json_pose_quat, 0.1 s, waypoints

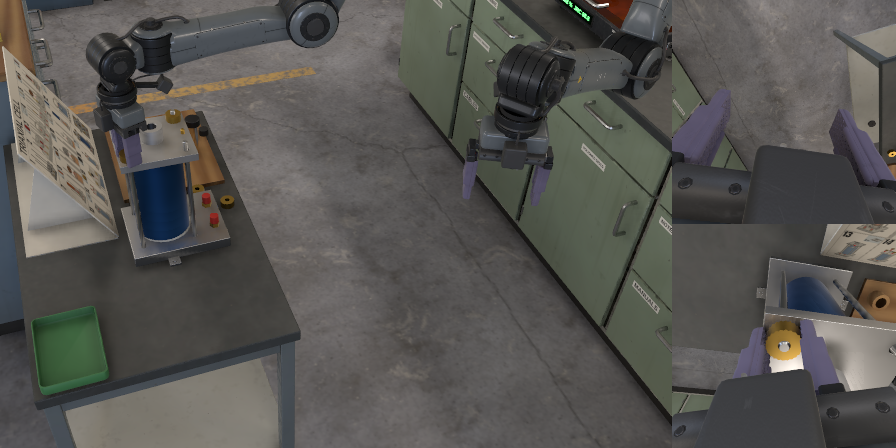R 276 -724 267, 0 0 -100, -68 -73 0, 31. L 460 -55 417, 0 0 -100, 0 -100 0, 94. Base. Camera 1428 -233 1191, -74 -6 -67, -11 99 4
{"right": {"position": [0.276, -0.724, 0.267], "rotation": [0.001, -0.930, 0.368, 0.001], "gripper": 0.031}, "left": {"position": [0.460, -0.055, 0.417], "rotation": [0.000, -1.000, 0.000, 0.000], "gripper": 0.094}, "base": [0.000, 0.000, 0.000]}

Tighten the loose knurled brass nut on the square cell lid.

{"right": {"position": [0.278, -0.726, 0.267], "rotation": [-0.003, -0.806, 0.592, -0.002], "gripper": 0.026}, "left": {"position": [0.461, -0.055, 0.418]}}
